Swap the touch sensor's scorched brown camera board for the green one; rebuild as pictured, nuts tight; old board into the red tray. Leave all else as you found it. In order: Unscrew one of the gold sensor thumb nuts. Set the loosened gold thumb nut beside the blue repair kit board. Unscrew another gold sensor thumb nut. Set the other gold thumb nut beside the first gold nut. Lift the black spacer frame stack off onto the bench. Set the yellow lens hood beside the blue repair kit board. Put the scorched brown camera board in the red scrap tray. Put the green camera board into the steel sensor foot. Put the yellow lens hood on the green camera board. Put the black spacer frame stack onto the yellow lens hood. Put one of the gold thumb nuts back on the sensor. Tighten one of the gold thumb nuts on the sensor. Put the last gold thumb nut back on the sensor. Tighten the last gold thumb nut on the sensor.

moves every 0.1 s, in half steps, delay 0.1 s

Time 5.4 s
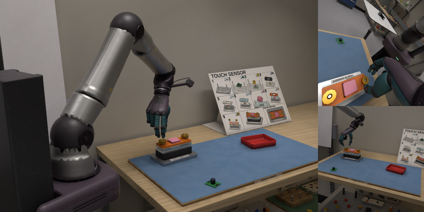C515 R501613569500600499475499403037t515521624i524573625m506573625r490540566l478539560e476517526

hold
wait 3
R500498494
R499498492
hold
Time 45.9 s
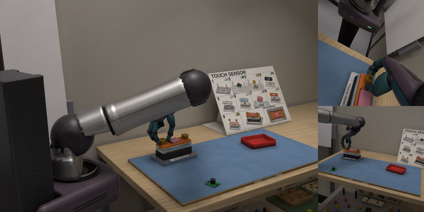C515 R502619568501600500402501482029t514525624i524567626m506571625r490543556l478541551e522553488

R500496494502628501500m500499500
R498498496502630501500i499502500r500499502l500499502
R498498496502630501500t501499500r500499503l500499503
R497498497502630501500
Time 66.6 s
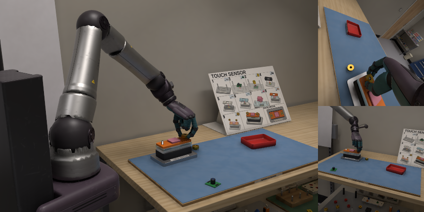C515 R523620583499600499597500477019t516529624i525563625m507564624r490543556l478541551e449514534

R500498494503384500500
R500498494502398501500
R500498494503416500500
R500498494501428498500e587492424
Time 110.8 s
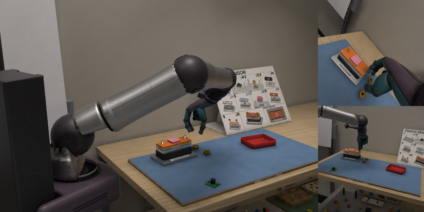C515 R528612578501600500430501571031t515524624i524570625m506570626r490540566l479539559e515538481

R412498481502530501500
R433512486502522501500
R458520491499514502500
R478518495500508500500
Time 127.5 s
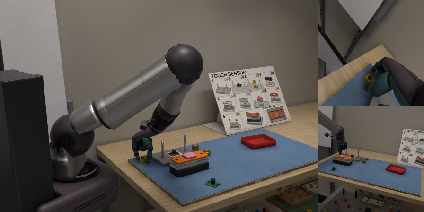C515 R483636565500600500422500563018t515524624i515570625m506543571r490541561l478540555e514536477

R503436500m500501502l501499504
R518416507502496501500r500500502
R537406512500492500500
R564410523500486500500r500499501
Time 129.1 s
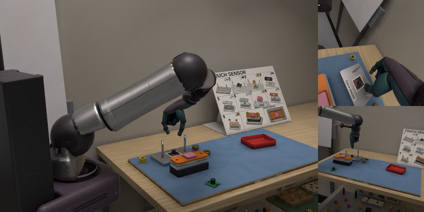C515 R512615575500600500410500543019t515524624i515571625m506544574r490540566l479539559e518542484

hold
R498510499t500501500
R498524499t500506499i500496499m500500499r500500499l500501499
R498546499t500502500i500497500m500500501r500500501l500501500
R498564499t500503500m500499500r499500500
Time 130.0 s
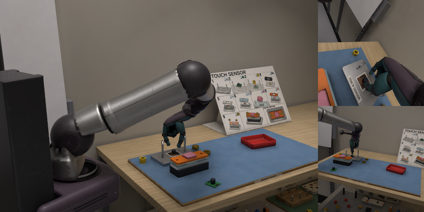C515 R512629575500600500410500543013t515527624i516568625m507544574r490540566l478539560e521549485

R498518499
hold
Rr499500500
R498500499
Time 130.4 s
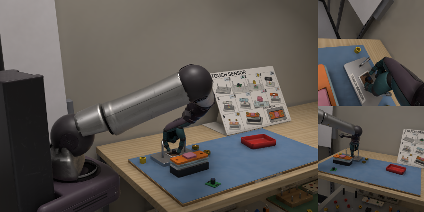C515 R512632575500600500410500543015t515526624i515568625m507544574r491540566l478539560e521550486

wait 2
Rt500505500i500496500
hold
Rt500505500i501495500
Rt500505500i501495500
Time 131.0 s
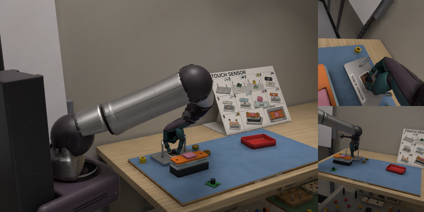C515 R512633575500600500410500543009t515530625i515565625m507544574r490540566l478539560e521550486

Rt500505500
Rt500505500i500496500
Rt500500499i500496500
Rt500503499i500498500
Rt501507498i501495498m500500499r500500499l501500499
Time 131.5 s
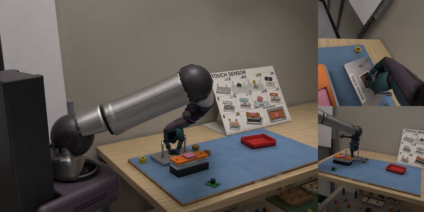C515 R512632575500600500410500543005t515532625i516561626m507544574r490540566l478539560e521550486

Rt501513497i501491497m500500497r500500497l501500497
R498492499t501513496i502490496
R498480499i502489496m500500497r500500497
R500456500500502500500m500500497r500500497l501500498
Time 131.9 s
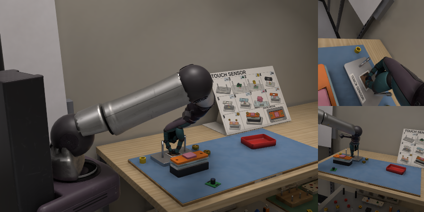C515 R512632575500600500410500543003t515534624i516560625m507544572r490540563l479539557e521550486

R503430500500504500500m500500497l501500498
R515406504500510500500m500500497r500500497l501500498
R532388509500520500500m500500497r500501497l500500498e479456488
R555388518500536500500e479458490
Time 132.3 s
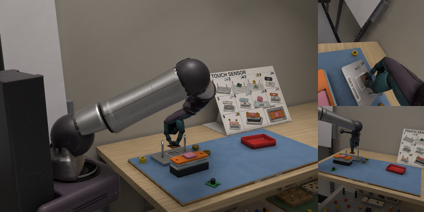C515 R513622576500600500411500545002t515535624i516560625m507544569r490540561l479540555e519545484

R579400524500552500500t501511497m500500497r500501497l500500498e480464496
R599426534500566500500e485474503
R616452540500576500500m500500497r500501498l500501498
R626478543500580500500
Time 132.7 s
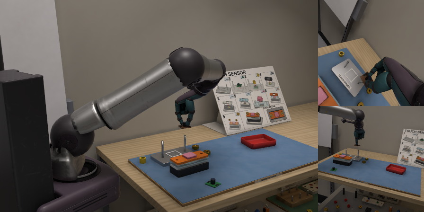C515 R528604581500600500430500572003t515534624i516560625m507544565r490541557l479540553e515538484

R627498544500584500500
R629516543500584500500m500501499r500501499l500501499
R627528544501584498500
R626538543501582498500
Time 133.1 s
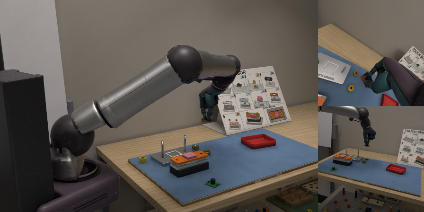C515 R550604588499600500473500596003t515534624i516560625m507545563r490542556l478541551e515538490

R624544542500582497500
R621550542500580497500
R620556541500578497500
R614560541500576497500
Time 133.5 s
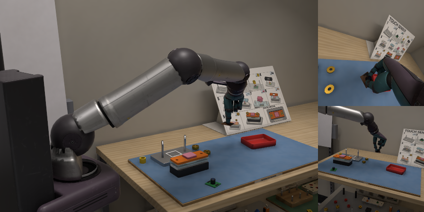C515 R571611596499600500521501598003t515534624i516560625m507545563r490542556l478541551e515543502

R610562537500572497500
R597560534500564497500
R581554528500554497500
R560546522500542497500
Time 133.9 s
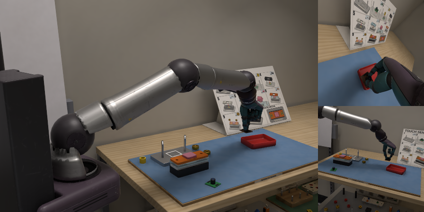C515 R590622602498600500558501581003t515534624i516560625m507545563r490542556l478541551e515555518

R540536515500528497500
R522524508500516497500
hold
hold
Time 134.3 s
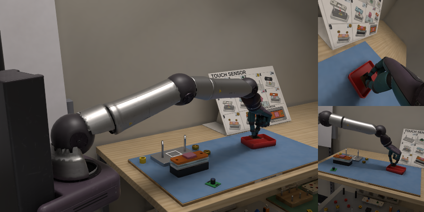C515 R597627605499600500571500571003t515534624i516560625m507545563r490542556l478541551e514564525

hold
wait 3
R498500496
hold
hold
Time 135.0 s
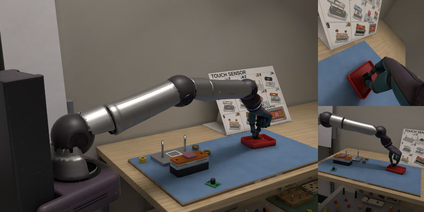C515 R598628605500600500571500570003t515534624i516560625m507545563r490542556l478541551e514564525

hold
hold
R497508497
R497518497t503512496i501490497r499501500
R498530496
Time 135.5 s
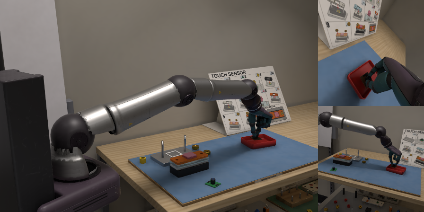C515 R598628605500600500571500570003t515535624i516560625m507545563r490542556l478541551e514564525

R500534497
R498530499
R498522499t500510497
R496512499
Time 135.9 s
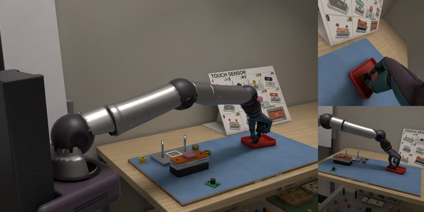C515 R598634605500600500571500570002t517535624i516560625m507545563r490543556l478541551e515566525

R497504497
hold
hold
Rt500505499i501495499
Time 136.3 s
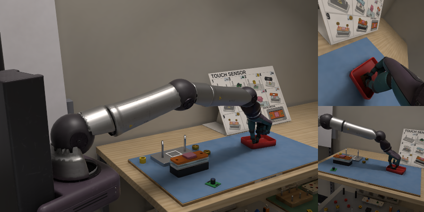C515 R598635605500600500571500570001t516536624i516559625m507545563r490543556l478541551e515567525

Rt500499500i500501500
Rt500497500i499503500
Rt500495500i499505500
Rt500491500i499508500m500500502r500499502l500499501
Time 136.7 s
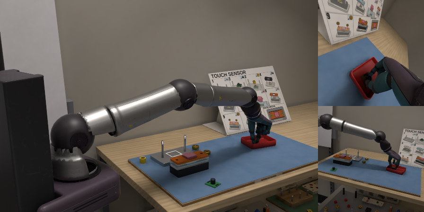C515 R598635605500600500571500570004t516534624i515561625m507545563r490543556l478541551e515567525

Rm500501504r501497503l501497503
Ri500504500m500499504r500498506l501498505
Rt499498500m499498507r500499504
R498492499m499499506r500500503
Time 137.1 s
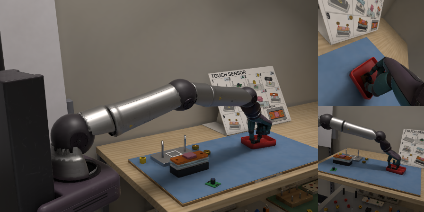C515 R598635605500600500571500570016t516526624i515568625m507545567r490540560l479539555e515567525

R498480499r500500502l500501503
R495466496m500500502r500500502l500500504
R492456491m500500502r500500502l500500503
R480456478500496500500m500500502r500500502
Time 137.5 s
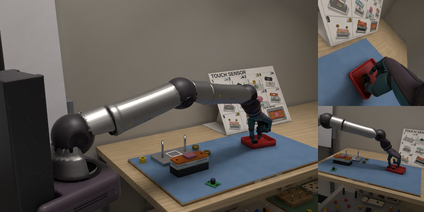C515 R597631604500600500571500570016t515525624i515569625m506543572r490540564l478539559e514564524

R465464460500492500500m500500502r500500502e502420444
R446472439500486500500r500500502
R429476420500482500500
R417478406500478500500l501500500
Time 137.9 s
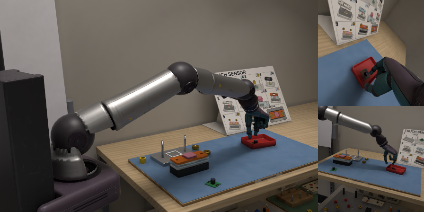C515 R590626596500600500566500575016t515525624i515569625m506543574r490540566l478539559e514547512

R412480400500476500500
R410482398499476502500
R411484401500476503500
R411486401500476503500
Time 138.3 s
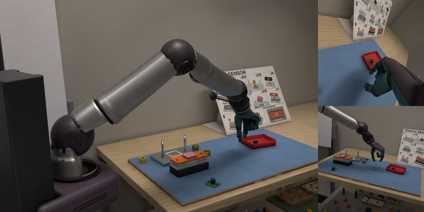C515 R575623579501600500555500583016t515525624i515569625m506543574r490540566l479539559e510531494

R412486400499476502500
R412486400500476500500
R410488398499476502500e466472385
R410488398500476503500
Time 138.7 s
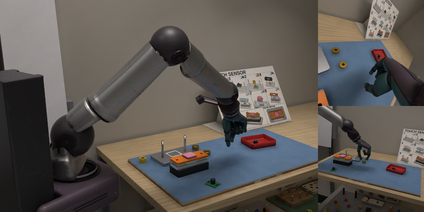C515 R559620562501600500543499590016t515525624i515569625m506543574r490540566l479539559e504524475

R412490400500476503500
R414490404502476501500
R418492408500478500500
R426494417499480502500
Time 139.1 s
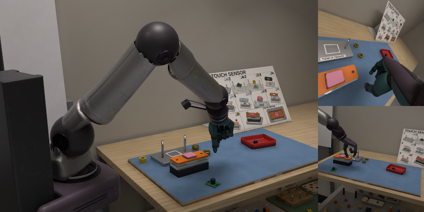C515 R544619545501600500530499595016t515525624i515569625m506543574r490540566l479539559e496521456

R437498429499484502500
R451500446500486503500
R467504462
R480504478502494501500
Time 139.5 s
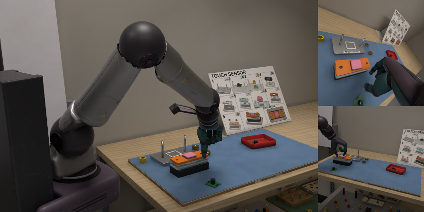C515 R535619535500600500522500598016t515525624i515569625m506543574r490540566l479539559e490521445

hold
hold
R498500499
hold
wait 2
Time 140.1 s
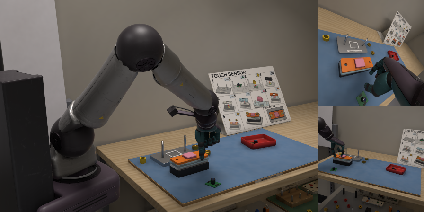C515 R534620533500600501521499598016t515525624i515569625m506543574r490540566l479539559e489522443

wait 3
B499496500
B495484500
B491471500
B488464500
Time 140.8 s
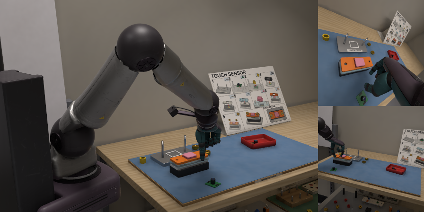C515 R536620531500600500521500598016t515525624i515569625m506543574r490540566l479539559e493522438

R502500494 B490469500
B494482500
hold
hold
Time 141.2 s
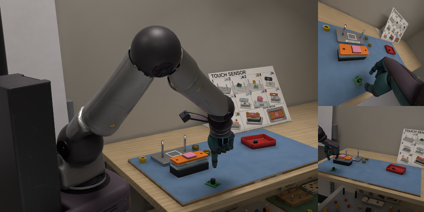C515 R543620519500600501521499598016t515525624i515569625m506543574r490540566l479539559e498522430

hold
hold
hold
hold
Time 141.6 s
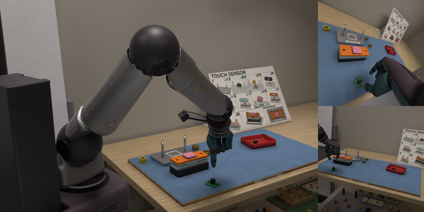C515 R542620520500600501521499598016t515525624i515569625m506543574r490540566l479539559e497522430

hold
R497510500
R497522500
R496544502
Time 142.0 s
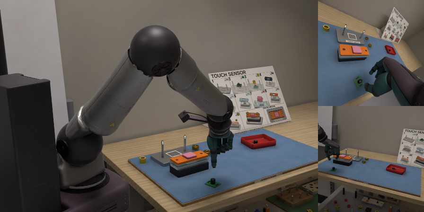C515 R542621520500600501521499598016t515525624i515569625m506543574r490540566l479539559e497522430

R496558505
R496564505
R497558503
R496546502
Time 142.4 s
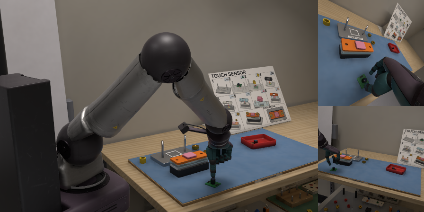C515 R542631521500600501521499598016t515525624i515569625m506543574r490540566l479539559e504527432

R497532500498500499500
R497518500
hold
hold
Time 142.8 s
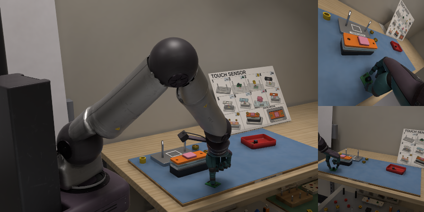C515 R542636521500600500521500598016t515525624i515569625m506543574r490540566l479539559e506528433

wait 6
Rt500504500i500496500
hold
Rt500504500i500496500
Rt500504500i500496500
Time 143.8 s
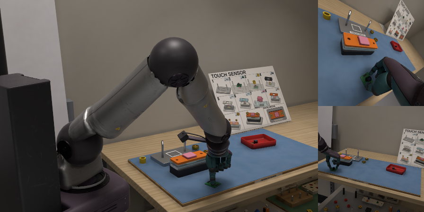C515 R542636521500600500521500598010t515529624i515565625m506543574r490540566l479539559e506528433

Ri500496500
Rt500503500i500496500
Rt500504500i500495500
Rt500504500i500495500
Rt500501500i500499500
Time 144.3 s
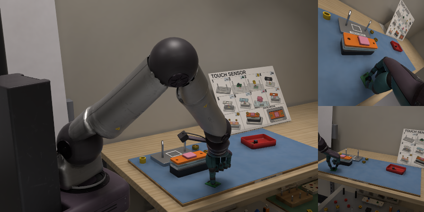C515 R542636521500600500521500598005t515532624i515561626m506543574r490540566l479539559e506528433

Rt501504498i501495498m500500499r500500499
Rt501509497i502491497m500500497r500500497l500500497
Rt501511496i502489496
R497492500m500500497r500500497l501500497
R497482500t501511497m500500497r500500497l501501498
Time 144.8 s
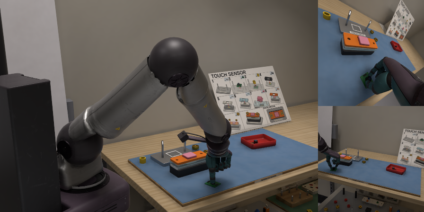C515 R542636521500600500521500598003t515533624i516559625m506544572r490540563l479539557e506528433

R495464506500496500500m500500497l501501498
R489446517500488500500m500500497r500500497l500500498
R478432539500474500500m500500497r500500497l500500498
R464426561500456500500
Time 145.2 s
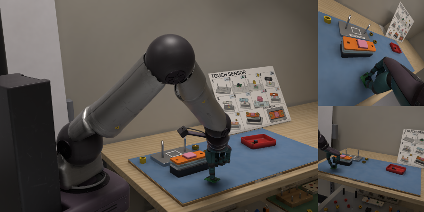C515 R541629523500600500517500599003t515533624i516559625m506544568r490540560l479540554e504526433

R453430584500440500500m500500497r500501497l500501498
R445440597500432500500
R441452605502426501500m500500497l500501498
R438462608502424501500
